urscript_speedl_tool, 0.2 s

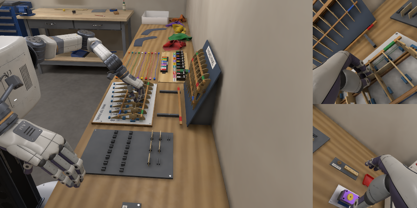R -218 383 327, 0 100 -1, 100 0 -7, 96, tips 15 -12 123, 21 106 124, 4 106 125, -13 107 122, -28 104 102. L -96 606 990, 6 100 -2, -98 6 18, 0, tips 14 -40 124, 24 -53 125, 6 -53 125, -10 -43 56, -22 -42 51. Base. Camera 646, 0 54 84, 100 -1 0

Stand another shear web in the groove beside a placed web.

speedl(in_tool([0.000, 0.000, 0.000, 0.00, 0.00, 0.00]), a=5) # right
rq_move(0) # right
set_thumb([0.000, 0.000, 0.000]) # right
set_index([0.000, 0.000, 0.000]) # right
set_middle([0.000, 0.000, 0.000]) # right
set_ring([0.000, 0.000, 0.000]) # right
set_little([0.000, 0.000, 0.000]) # right
speedl(in_tool([-0.001, 0.002, 0.023, 0.05, -0.02, -0.35]), a=5) # left
rq_move(254) # left
set_thumb([0.000, 0.000, 0.000]) # left
set_index([0.000, 0.000, 0.000]) # left
set_middle([0.000, 0.000, 0.000]) # left
set_ring([0.000, 0.000, 0.000]) # left
set_little([0.000, 0.000, 0.000]) # left
set_base([0.000, 0.000, 0.00])
